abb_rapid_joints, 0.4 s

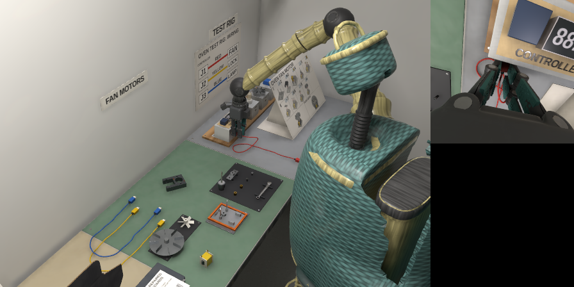R joints 125 34 26 101 119 48 26, 747 -292 66, -1 0 -100, 23 -97 0, 15. Torso joints 697. Base. Camera -415 1018 1276, 57 -57 -59, -70 -71 1
MoveAbsJ [125.0,33.5,25.6,101.3,119.2,47.5,25.5], vmax, fine, tool0;
g_MoveTo 14.8;
Set_torso [696.9];
Set_base [0.0,0.0,0.0];

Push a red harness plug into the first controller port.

MoveAbsJ [125.7,33.8,25.1,102.4,118.3,46.5,26.4], vmax, fine, tool0;
g_MoveTo 34.0;
Set_base [0.4,0.0,0.1];
